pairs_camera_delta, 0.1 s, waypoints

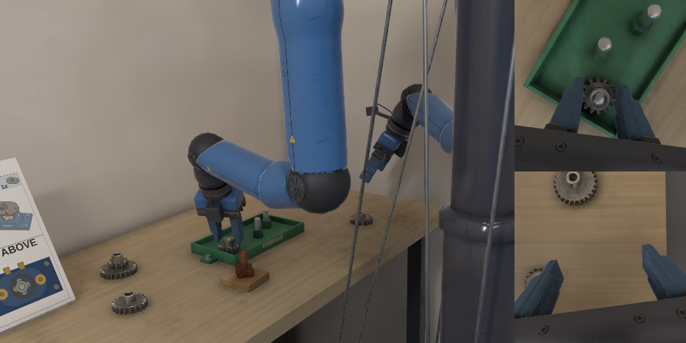R 304 -2 1511, -38 77 51, 51 -29 81, 94. L -63 140 1266, 16 80 57, 95 3 -31, 38. Base. Camera 1375, -5 -97 -25

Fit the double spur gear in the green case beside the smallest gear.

R: position x=+0 y=+0 z=+0 | L: position x=-7 y=-14 z=-6 rotation rx=-0.5 ry=+0.5 rz=+0.3 | base forward=+0 left=+0 turn_left=+0.0
